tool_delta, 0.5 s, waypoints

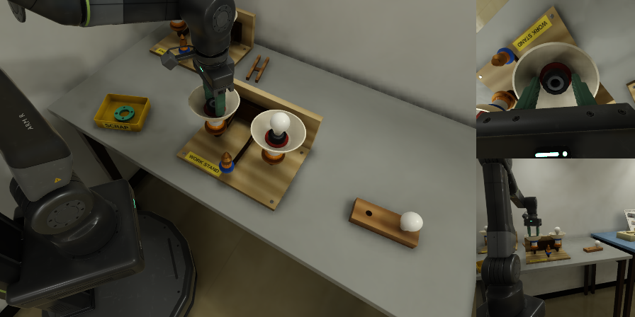R -45 501 503, 0 100 0, -47 0 88, 50. Camera 661, 2 83 56, 100 -2 0

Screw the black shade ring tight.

R500500500500500498482
